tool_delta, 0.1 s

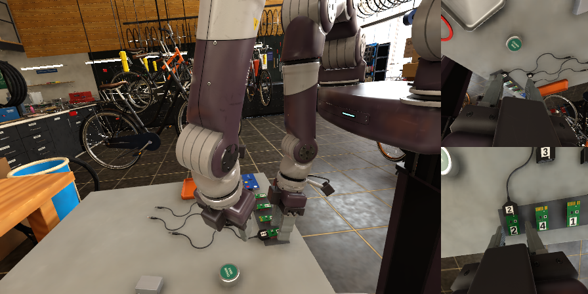R 119 388 452, -21 98 -1, -8 0 100, 44. L -1 286 352, 10 89 44, -81 -18 56, 50. Camera 412, -3 32 95, 100 9 0

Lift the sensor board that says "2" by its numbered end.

R500500502500501500500 L500500500
